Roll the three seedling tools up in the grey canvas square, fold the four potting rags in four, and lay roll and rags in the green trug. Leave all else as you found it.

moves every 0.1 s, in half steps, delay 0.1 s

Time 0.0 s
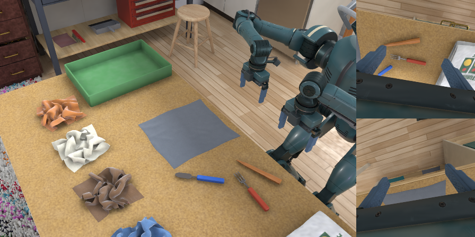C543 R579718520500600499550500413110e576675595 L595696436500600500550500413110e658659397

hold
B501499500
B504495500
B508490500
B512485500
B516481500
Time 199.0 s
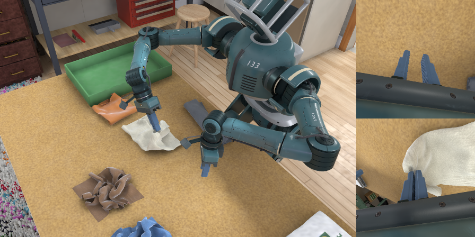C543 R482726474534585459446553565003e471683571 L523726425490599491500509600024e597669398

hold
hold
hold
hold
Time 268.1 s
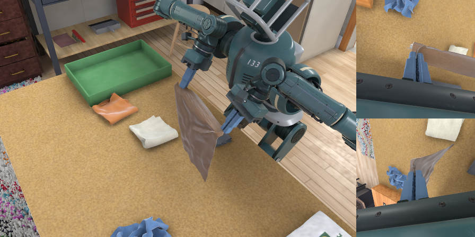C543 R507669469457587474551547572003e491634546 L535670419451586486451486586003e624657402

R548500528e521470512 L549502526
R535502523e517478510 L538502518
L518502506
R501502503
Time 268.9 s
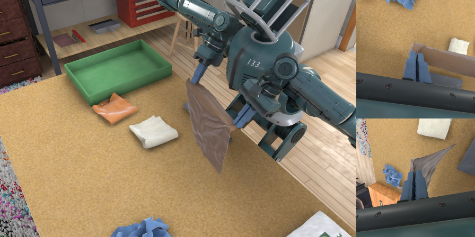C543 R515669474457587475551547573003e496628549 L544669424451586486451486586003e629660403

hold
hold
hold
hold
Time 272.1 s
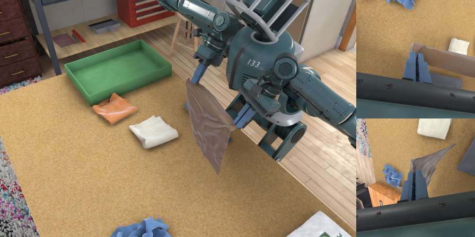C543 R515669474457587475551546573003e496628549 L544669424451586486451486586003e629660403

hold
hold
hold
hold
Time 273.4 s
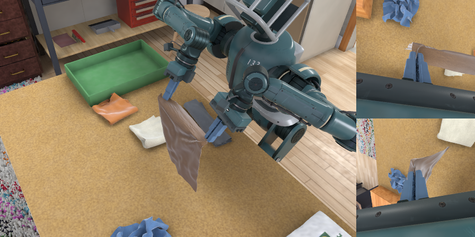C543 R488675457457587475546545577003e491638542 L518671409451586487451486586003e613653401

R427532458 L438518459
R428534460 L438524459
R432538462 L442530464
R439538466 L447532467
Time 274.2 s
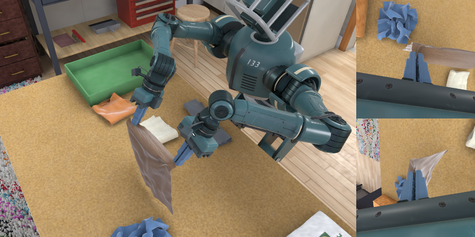C543 R465689443457587475546545577003e489650532 L499683398451586487451486586003e599655401

R490538497 L497536494e504506498
R497534501 L502532497
R508528510 L511528504
R520526517 L523526509
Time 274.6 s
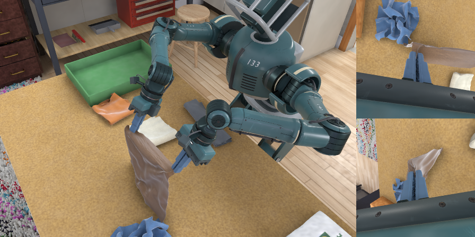C543 R465695443457587475546545577003e488652532 L499689398451586486451486586003e600656400

R530526520 L531524514
R535526523 L537524517
R535526523 L536526518
R535526523 L536528518
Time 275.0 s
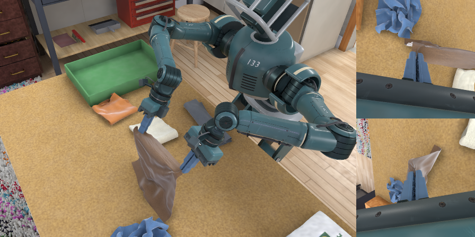C543 R473701448457587475546545577003e485652536 L506694402451586486451486586003e607660399

R537528524504500498500 L537530517501498498500
R539530525 L538532518502498497500
R540530526502500497500 L541532521500500496500
R542530527502500497500 L542532522500500496500
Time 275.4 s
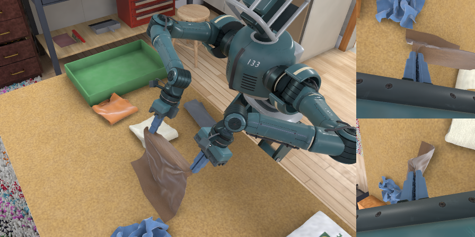C543 R482706453458587475546544577003e484653539 L514700407452587487451486586003e614663398

R544530528504500498500e499496506 L542532522502500497500
R546530529505500496500 L543532521503500495500
R548528528503500495500 L544530523503500495500
R549528531503500495500 L548530525503500495500
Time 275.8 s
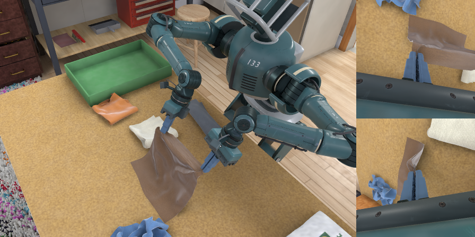C543 R490711458460589477547542578003e484652540 L522706411454588489451486586003e619666399

R547526530505500496500 L548528525503498495500
R550526529506500494500 L548528525501500494500
R550524529504500493500 L546526524501500494500
R548522528504500493500 L546524524504500493500
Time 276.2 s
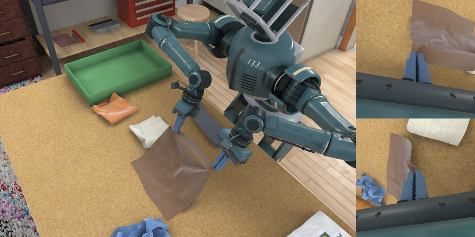C543 R502717465464591478549538579003e483653540 L533712418457590490451486586003e628671400

R547522527506500494500 L543522525504500493500
R547522527507500492500 L544522523504500493500
R545518526505500491500 L544520523505500491500
R545516526505500491500 L543518525505500491500
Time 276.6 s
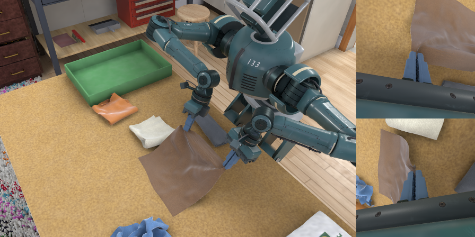C543 R512721471469593481550533580003e483655539 L543716423462592494451485586002e635675402

R543516525507500492500e482582487 L540518523502500492500
R540514523506500494500e475644483 L537516519502500492500
R521508515e489610487 L522510513503500495500
R507502504
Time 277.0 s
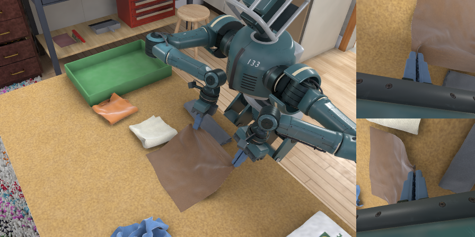C543 R520723475473595484552528581003e480674536 L550719427466594496451486586002e639677404

hold
R498500499501500498500
hold
hold
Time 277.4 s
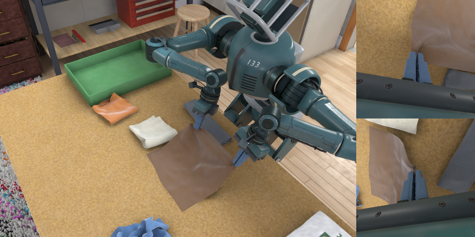C543 R520723475473595484552528581003e481675536 L550719427466594496450486586002e639677404

R486494496504502493500 L483494493505502496500
R470486492509504484500 L466490487511502490500e456470484
R462488489509506480500 L458492485512502488500e448466481
R462494489508506482500 L457496482511502490500e448466486
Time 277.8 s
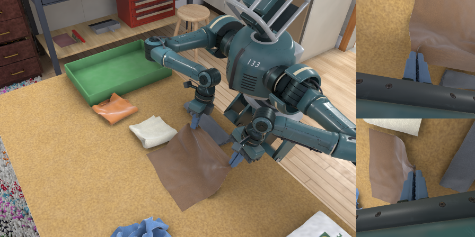C543 R516721474481597489555520581003e480675538 L545718425471596502451484585002e634674402

R461500487509504484500 L456502481512502488500e444476486
R458506485509504484500 L451506481512502488500e440476488
R455508485509506484500 L451512481511502490500
R457508486509506484500 L452512479510504492500
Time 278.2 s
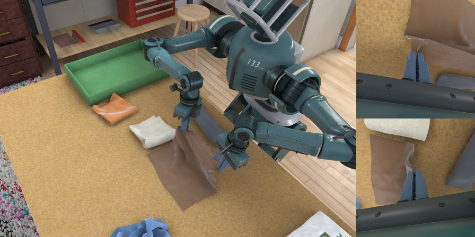C543 R507722471493600496560508579003e478677540 L535719422480597511451480585002e622668399

R460512486508504486500 L452514479511504490500
R461516484508504486500 L452518479511502490500
R460518486508506486500 L455522478511502490500
R461520487508506486500 L458524478511504493500
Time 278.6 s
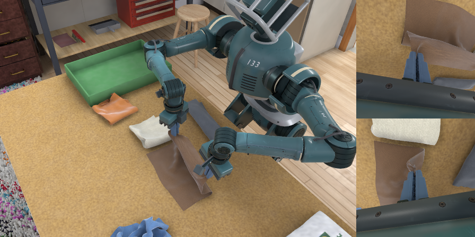C543 R497725467506600503564494577003e479681539 L523723417489597521451476584002e605666398

R464524486510506487500 L459526479511504493500
R467524485510506487500 L461528480510502492500
R466526487510506487500 L464532482510502492500
R468530488510506487500 L466534483511504493500
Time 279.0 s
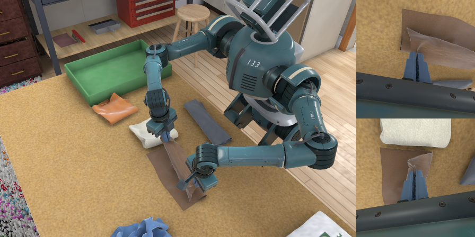C543 R489730464517598510566482573003e482683534 L515729413495595530452472583002e592668398

R474530489510506487500 L471534483510504492500
R478528490507504488500 L474534485508504493500
R482526492506502490500 L479532488507502495500
R485526494508502491500 L483530490507502495500
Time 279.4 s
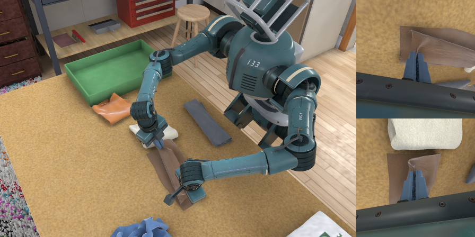C543 R485736462526596514566472570003e485686529 L509736410501593537453468582002e584672400

R487526495508502491500 L487528490507504492500
R490524497507502492500 L491526492506504494500
R496514500 L496516495
R498504499503500499500 L499504497501500498500
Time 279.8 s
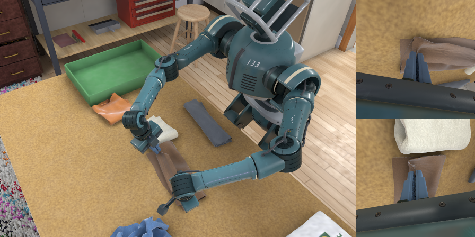C543 R482741461533593518565464567003e491688521 L507742409506591542454465581002e576677403

hold
hold
R507484504496498507500 L511482504494498503500
R514468508494498510500 L523462511492496507500
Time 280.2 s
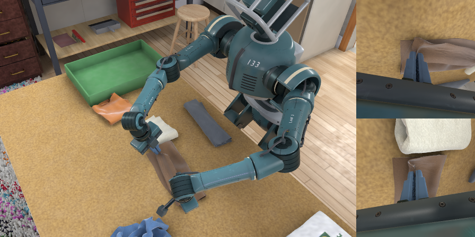C543 R483741461533593518565464567003e492688520 L507742409506591542453465581002e575677403

R519462511493498512500 L531454514492496507500e556462484
R522464510495498513500 L533456515490496506500
R525464512495498513500 L536456518489496507500
R529464514493498512500 L542454520487494511500
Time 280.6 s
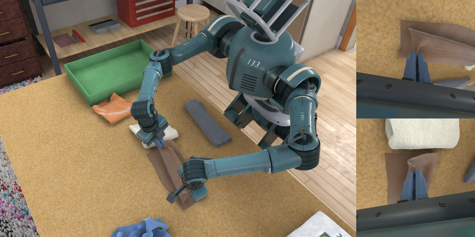C543 R488733463523596513566474570003e484684530 L514731413499594534453470583002e589669399

R532464516492496514500 L547454523487494514500
R536466518492496514500 L550458525487496514500
R539472520493496512500 L552464526487496511500
R539478520494496510500 L553472529489494510500
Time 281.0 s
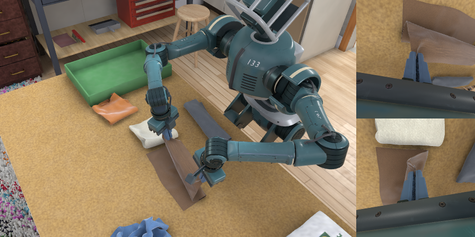C543 R495726467514599508566485573003e480681537 L524722417489596524452473584002e606666398

R542480522494496510500 L558478532490496508500
R544482523494496510500e491472520 L561482534493498508500
R533490519496496507500e494470515 L548488525494498506500
R518498513498498503500 L527496513
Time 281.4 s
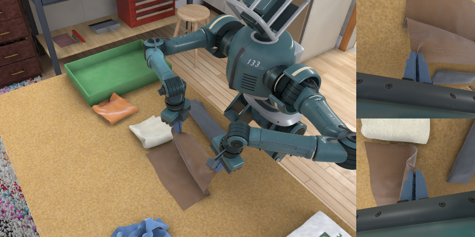C543 R503722470507600504565493576003e478678540 L535719423483597519452475584002e617667398

R502510504504502498500 L505512503504502493500
R488518497507504492500 L487526495510504487500
R479526492507504488500 L478536487512504484500
R474526489507504488500 L472534484511504485500e449490496
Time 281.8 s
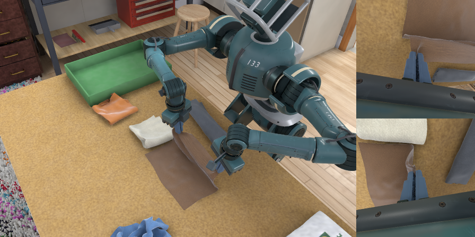C543 R503725471511599506566489575003e478678540 L534723423488597524452474584002e617669398

R470526487509504489500 L469532482512504488500
R467526485510504487500 L465530480512504488500
R467528485510504487500 L468530479512506488500
R468526488510504487500 L472528481511506490500
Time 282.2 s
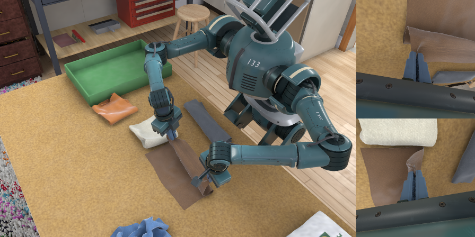C543 R495731467522597512566476571003e480682536 L527730419500594534452470583003e602668397

R472526488508502491500 L474528485510504492500
R477526491507502492500 L478528487507502492500
R481524493506502494500 L482528487506502494500
R482524494503502495500 L485528489506504494500
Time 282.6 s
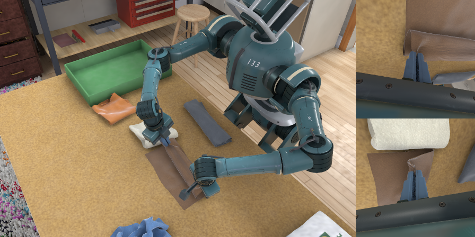C543 R491736465529594516565468569003e483685532 L522736416506592540453467582003e594670398

R484524495505502496500 L489528491506504494500
R488522497505500496500 L491524492504502493500
R494514499504500498500 L496516495
hold
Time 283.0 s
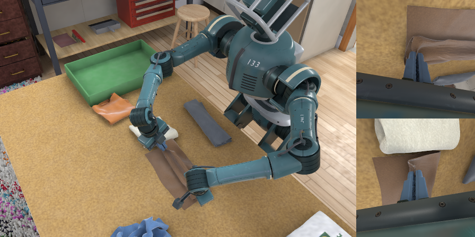C543 R488741464533593518565464567003e486687527 L519742415510589544453465581003e587674399

hold
R496500502 L501500498500500500500
hold
hold
R499500502502500501540 L503498499498500499527
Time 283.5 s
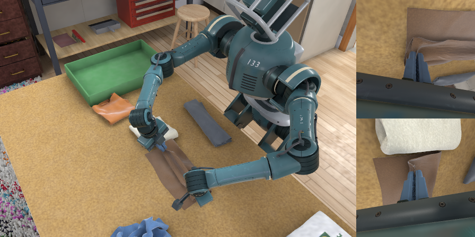C543 R488741464533593518565464567003e486687527 L519742415510589544453465581003e586674399

R499498502500502504540 L504498498496500500500
R502496501499504506540 L501496498495500501500
R502496501498504508540 L500494500495498501500
R502496501498504508540 L500494500492498502500
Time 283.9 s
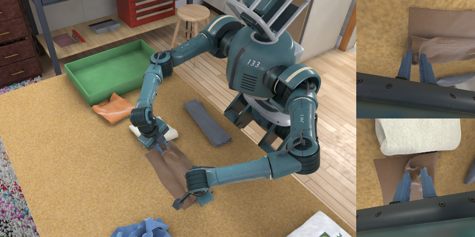C543 R488741464531593518567466566026e485687528 L519741415510590542453467582020e587674399

R503496502496508511500 L502488501486498504500
R504496500494512518500 L502480504482496508500
R506498501493512519500 L502476508481494509500
R507498500493512519500 L505478512479496508500
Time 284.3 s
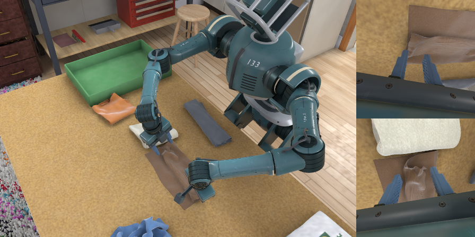C543 R489740464521597512574476562065e482685533 L520738415505595532452474584030e592670398

R504500500491514520500 L508486518477496507500
R504502500491516520500 L513494526477496507500
R504504500491516520500 L518498536476498505500e512476503
R504504500489516519500 L519498543476498505500
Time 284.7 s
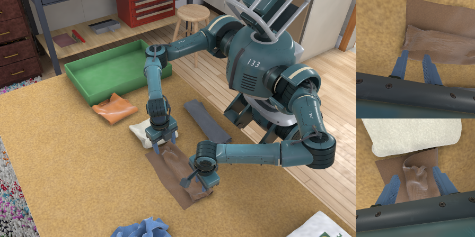C543 R490740464509599505582490556066e480684537 L521735419499599517451485586030e595667398

R502504501493510512500 L512498530486498504500
hold
hold
hold
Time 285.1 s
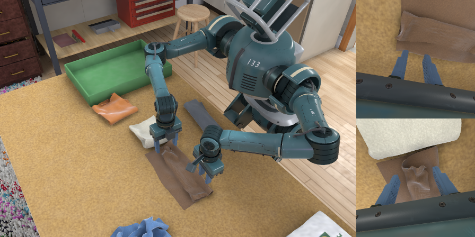C543 R491741464500600500587500550066e479683539 L524735425496600506450493586030e596664399

R500500500499500502500 L497502477498500499500
R500502500497500505500 L496506456497500498500
R498504499496500507500 L497508454497500498500
R498504499496500507500 L496510463497500498500
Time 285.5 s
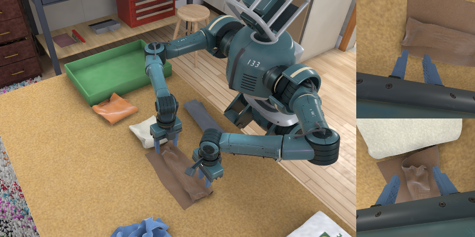C543 R491741464497600498587503550066e479683539 L523736419497600505450495586030e597664398

R497506501496500507500 L497512477
R498508499496500507500 L499516490498500499500
R500508500496500507500 L499522497
R500508500497500505500 L501528498
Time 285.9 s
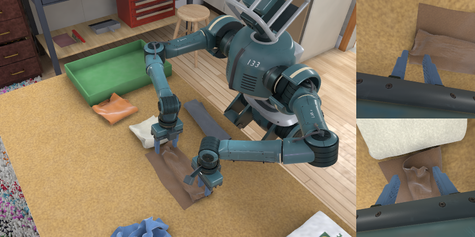C543 R490742464493600495586508550066e478683540 L523738414498600503450496586030e596665398

R498510499497500505500 L501532498
R498510499497500505500 L500532500
L500520500
hold
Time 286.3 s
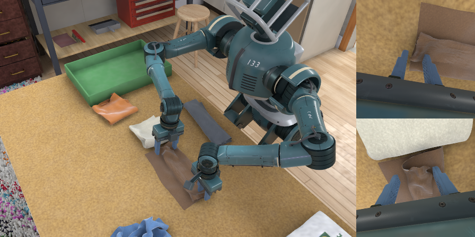C543 R490744464489599493586513549066e478684541 L523745414498600503450496586030e595668398

hold
hold
L499500502495500497497
L501502503490500494496
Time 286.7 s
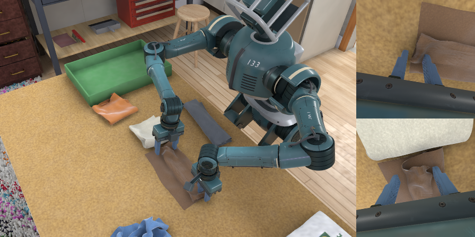C543 R490744464488599493586514549066e478684541 L523746414498600503450497586029e595668398

L501502503490500494497
L501500503491500495500
L500500504495500497497
hold
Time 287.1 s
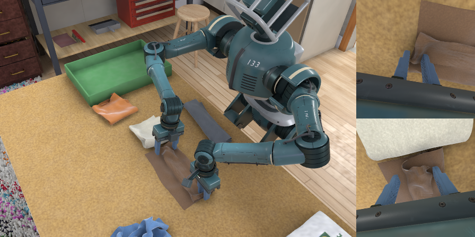C543 R490744464488599493586514549066e478684541 L523746415503600495450505586021e591667399

L498500503500500500497
L498500503
L498500503500500500497
L498500503
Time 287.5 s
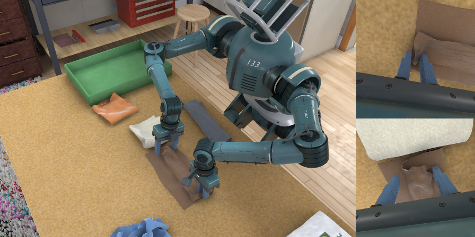C543 R490744464488599493586514549066e478684541 L523746416503600495450505586015e590667399

L498500503500500500497
L498500503
L498500503500500500497
L498500503
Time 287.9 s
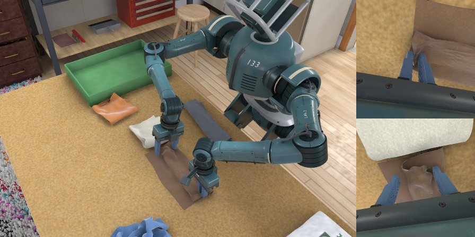C543 R490744464488599493586514549066e478684541 L522746417503600495450505586007e590667399

L498500503500500500497
hold
L499500502
hold
hold
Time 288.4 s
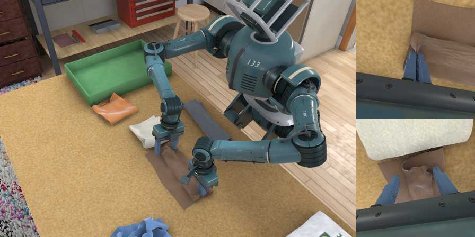C543 R490744464488599493586514549066e478684541 L522746417503600495450505586003e589667399

hold
R491500495 L497488498506500497500e494490503
R483498493 L493476496514500492500
R482496492 L491474495515500490500
R483496490 L490478494513500489500
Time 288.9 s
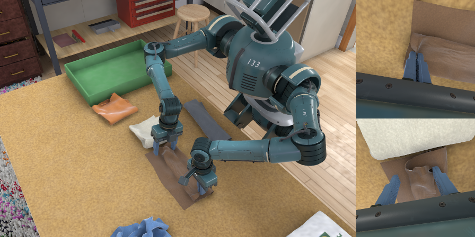C543 R488744463488599493586513549066e478683540 L521743417506600502450502587003e588665400

R481492489499500502500 L486478492512500491500
R482488492 L484480491514502492500
R482486492499500502500 L483482490514502492500
R480488491 L479486488511500493500
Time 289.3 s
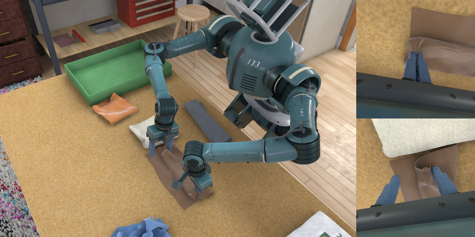C543 R484742461488599493586514549066e479682539 L518738415513598512451496587003e583666401

R480494491499500502500 L479492485511500493500
R480496491 L479496485511500493500
R480498491 L478500487511502493500
R479500492 L478502487510502494500
